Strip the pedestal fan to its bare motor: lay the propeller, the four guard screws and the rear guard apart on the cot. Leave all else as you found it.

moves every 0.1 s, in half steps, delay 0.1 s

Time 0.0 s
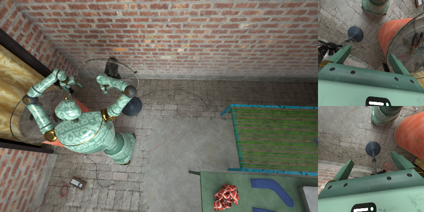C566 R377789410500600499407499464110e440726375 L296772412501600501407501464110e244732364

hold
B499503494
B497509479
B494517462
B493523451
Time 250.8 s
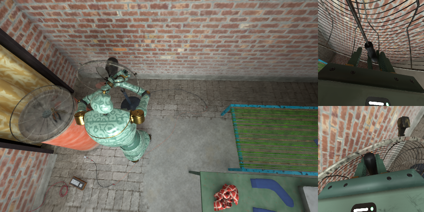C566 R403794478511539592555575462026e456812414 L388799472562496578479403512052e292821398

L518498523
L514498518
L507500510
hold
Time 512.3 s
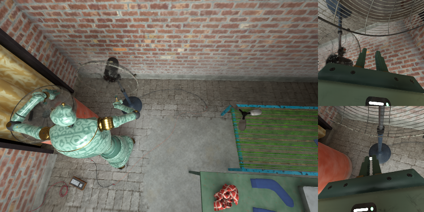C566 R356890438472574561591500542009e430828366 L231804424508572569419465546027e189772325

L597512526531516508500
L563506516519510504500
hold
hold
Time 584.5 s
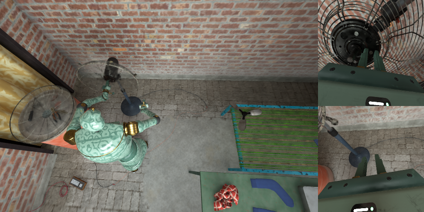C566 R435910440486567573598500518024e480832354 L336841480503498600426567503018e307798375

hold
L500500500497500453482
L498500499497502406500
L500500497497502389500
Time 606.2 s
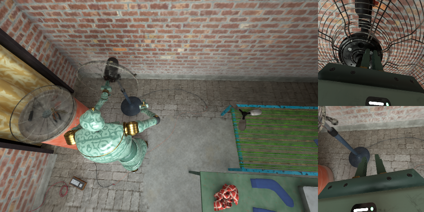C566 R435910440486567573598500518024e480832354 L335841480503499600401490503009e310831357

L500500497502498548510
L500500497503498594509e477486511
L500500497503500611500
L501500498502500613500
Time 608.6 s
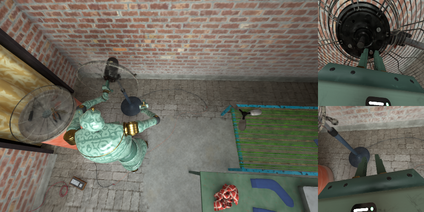C566 R435910440487567573598500518024e480832354 L336842480502498600487599502018e303803373

L500496500503498611500
L500498500504498604500e519474511
L500498500500500564500
L500498500498500523500
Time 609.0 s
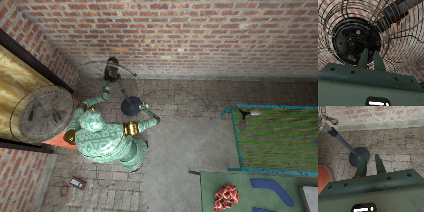C566 R435910440486567573598500518024e480832354 L336841480503498600428570503018e306799375

hold
hold
L501500498500500453482
L500500497498500407500
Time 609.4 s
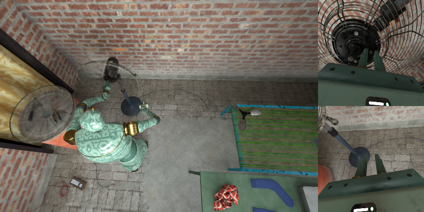C566 R435910440486567573598500518024e480832354 L336841480503499600435576503009e305799375

L498500499497502389500
L498500499498502387500
L500500497498500387500
L500498497497500389500e488522489
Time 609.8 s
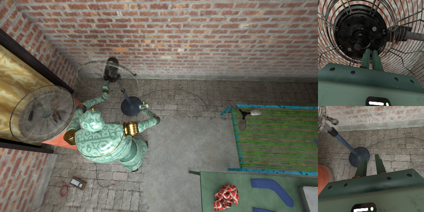C566 R435910440486567573598500518024e480832354 L336841480503498600502600501009e303804373

L500498497497500389500
L500498497498500387500
L500498497498500387500
L500498497498500387500
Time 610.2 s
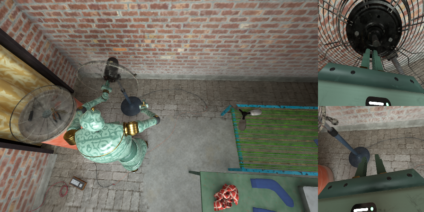C566 R435910440487567573598500518024e480832354 L336842480503499600582557498009e300811369

L500498497497500389500e497522488
L498498496497500389500
L498496496498500387500
L498496496498500387500
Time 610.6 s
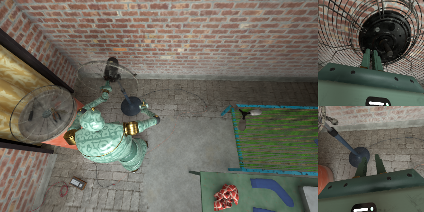C566 R435910440487567573598500518024e480832354 L336841480503499600597476497009e300816366

L498496496498500390500
L498496496497498389500e507522488
L498496496497498389500
L498498496497500389500
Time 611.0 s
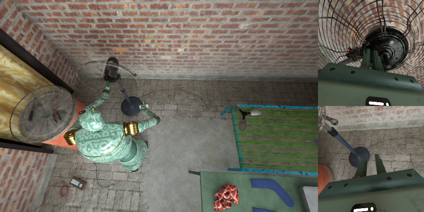C566 R435910440487567573598500518024e480832354 L336841480503499600557418498009e301820364

L498498496497500389500
L498498496497498389500
L498498496497498389500e512520487
L498498496497500389500
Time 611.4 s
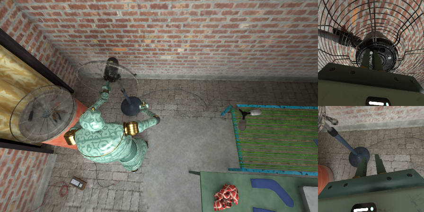C566 R435910440486567573598500518024e480832354 L336841480503498600467406499009e305826361

L498498496497500389500
L498498496495500388500
L498498496497500389500
L499498494496500396500
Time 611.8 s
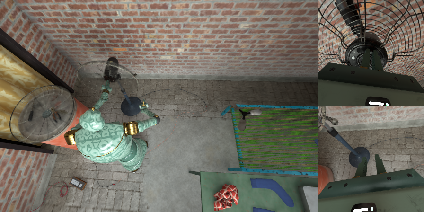C566 R435910440486567573598500518024e480832354 L336841480503499600408462502009e309830358

L499498492498500434500e505510489
L499498487
hold
hold
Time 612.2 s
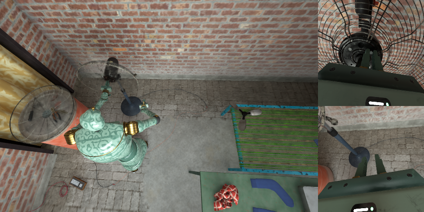C566 R435910440487567573598500518024e480832354 L335841480503499600401490503009e310831357

L499500487503500547510
L501500488503498594509
L500500490503498611500
L500498500503500611500e474478516
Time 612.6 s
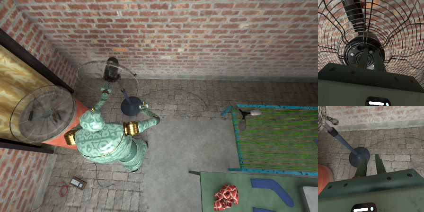C566 R435910439486567573598500518024e480832354 L335841478502498600414448501018e308831357

L500500503502500613500
L499500502504498614500
L500498500503500611500
L498498499503500611500
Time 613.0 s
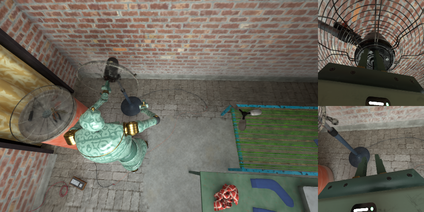C566 R435910440486567573598500518024e480832353 L336841478503499600492400499018e302825361

L499500502503500611500e485472517
L499500502503498611500
L499498502503498611500
L500498500503500611500
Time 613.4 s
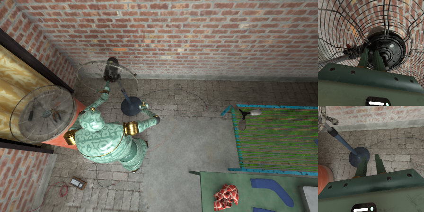C566 R435910440487567573598500518024e480832354 L336841479502499600569427497018e300820364

L500498500503500611500
L500498500503498611500e496470519
L500498500503498611500
L500498500502500613500
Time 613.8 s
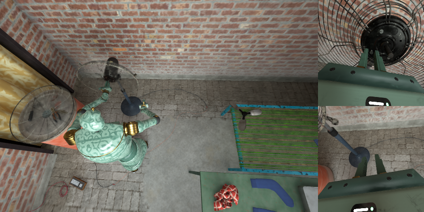C566 R435910440487567573598500518024e480832354 L336841479502498600600503498018e299814368

L500498500502500610500
L500498500503498611500
L502498501503498611500
L502500501502498610500e511468515
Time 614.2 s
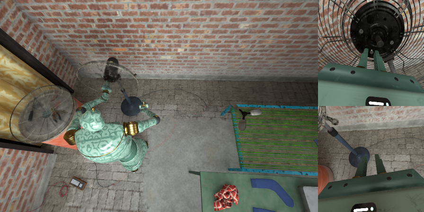C566 R435910440487567573598500518024e480832354 L336841479502498600565576500018e300809370

L499498502502498610500
L499498502502500613500
L500498500503500611500
L500498500503498611500
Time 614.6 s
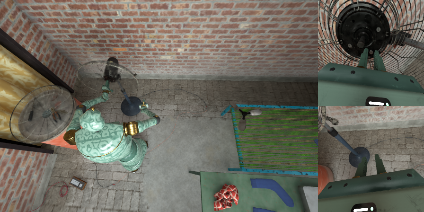C566 R435910440487567573598500518024e480832354 L336841479503498600487599502018e303802373

L500498500503498611500
L500498500502498603500e521472512
L500496500500498564500
L500498500501500523500
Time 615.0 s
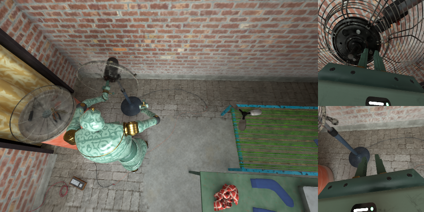C566 R435910440486567573598500518024e480832354 L336841479502498600427568503018e306797376

L500500500500500503500
hold
L501500498499500492482
L501500498497500453500
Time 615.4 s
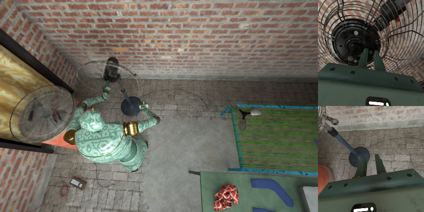C566 R435910440486567573598500518024e480832354 L336841480503498600427568503009e306798376

L500500497498500412500
L500500497497502392500
L500500497498502387500
L500500497498502387500
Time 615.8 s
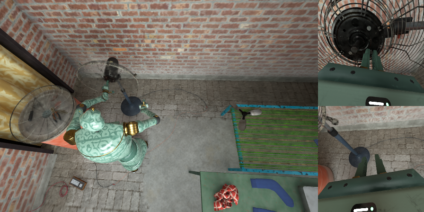C566 R435910440486567573598500518024e480832354 L336841480503499600481598502009e303801374

L501498496497500389500e489522487
L501498496497500389500
L501498496498502387500
L501496496498502387500
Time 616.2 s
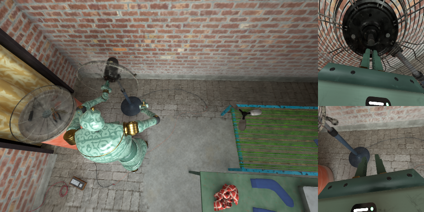C566 R435910440487567573598500518024e480832354 L336842480503499600569573499009e301808370

L501496496497500389500
L501496496498500387500e495524489
L500494497500500388500
L498494496498500387500
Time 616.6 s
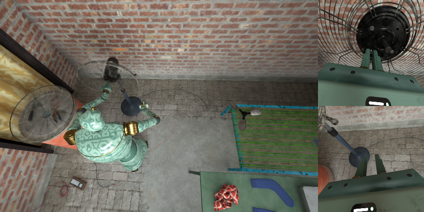C566 R435910440487567573598500518024e480832353 L336842480503499600600508497009e300812368

L498494496497500389500
L498494496497498389500
L496494495498498387500
L496494495498498387500e505522486
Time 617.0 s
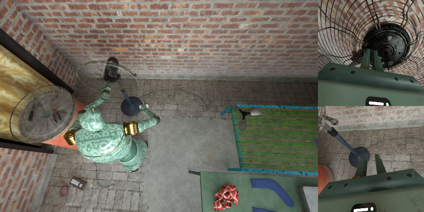C566 R435910440487567573598500518024e480832353 L336841480504499600565424497009e301820364

L496496495497498389500
L496496495497500389500
L495496496498500387500
L495498496497498389500
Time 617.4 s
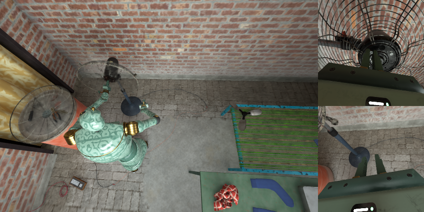C566 R435910440486567573598500518024e480832354 L336841480504499600487401499009e303825361

L495498496497498389500e512520487
L496498495497498389500
L496500495497500389500
L496500495495500388500
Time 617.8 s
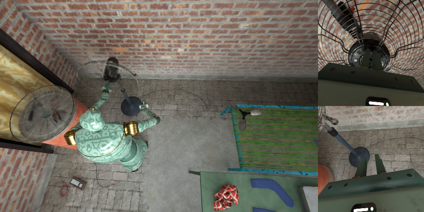C566 R435910440486567573598500518024e480832354 L336841479503498600418443502009e307829358

L498500496496500396500
L499500494498500434500
L500498490
hold
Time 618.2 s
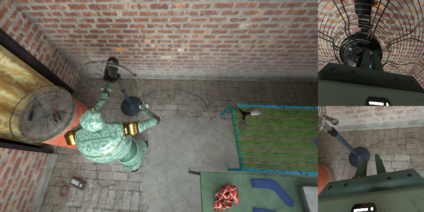C566 R435910440486567573598500518024e480832354 L335841478503499600401489503009e309832356

L500498497500500500500
hold
hold
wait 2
L501500481
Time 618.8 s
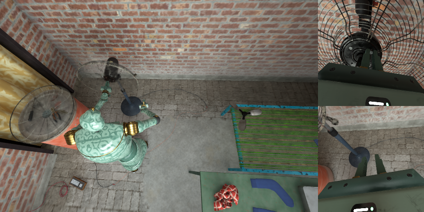C566 R435910440487567573598500518024e480832354 L335841478503499600401490503009e309833355

L501500461e474522471
L497502443
R493494500500502500500 L497504436500500503500
R463476503501514506500 L500516443502502514500
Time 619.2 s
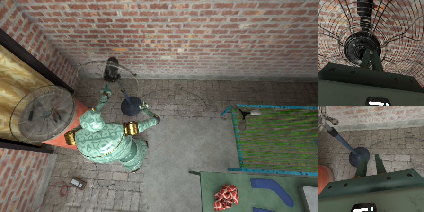C566 R435910440487567573598500518024e480832354 L335841469503499600401489503009e304837350

R429456505502526514500 L502528457503504527500
R414448506503532517500 L501534468501506536500
R411448507504534515500 L502538474500506537500
R413446508504534515500 L503538475500506537500
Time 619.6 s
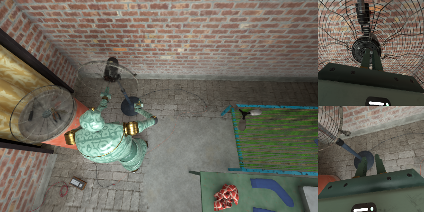C566 R417900441496565576599511496024e470838354 L336849459507499600406465506009e298841341

R413446508504532515500 L503538475500506537500e480498493
R411446507504532515500 L502538477500506537500e480496493
R412446505502534514500 L502540477500504537500e485500494
R416444506503534517500 L503542475500504537500
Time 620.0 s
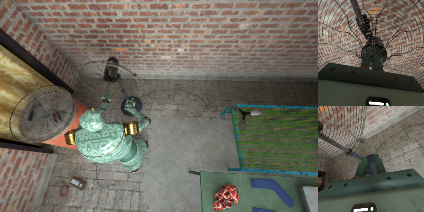C566 R398888442508564577594522472024e450845355 L336857454510501599420441509009e294841339

R422442505507530515500 L500540476500506537500
R425438507517516510500 L500538476500506537500
R427432509531500505500 L503538475500506537500
R429428510538494503500 L503540475500506537500
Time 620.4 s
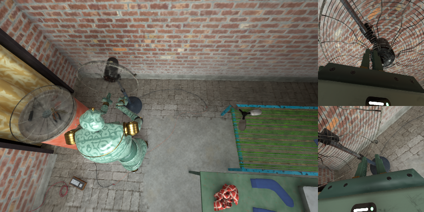C566 R382875444512555583587534465024e434846356 L337866449513505599440421512009e292841337

R433426511539494504500 L503538475500506537500
R434426509539494504500 L502538477500506537500
R435426507539492504500 L502540477500506537500
R436426506538492503500 L503540475502506538500
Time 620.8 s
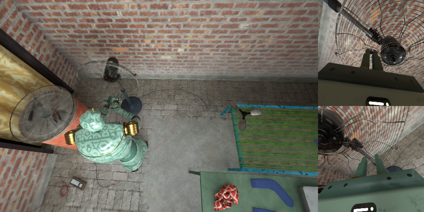C566 R369861446509532594587543477024e428845357 L337874445515508598462408513009e291842336

R436426506536494504500 L503540475500506537500
R435424505538494505500 L500540476500504537500
R440430504536494511500 L500538476501504536500
R463458503523496544500e473486507 L503538475501506536500
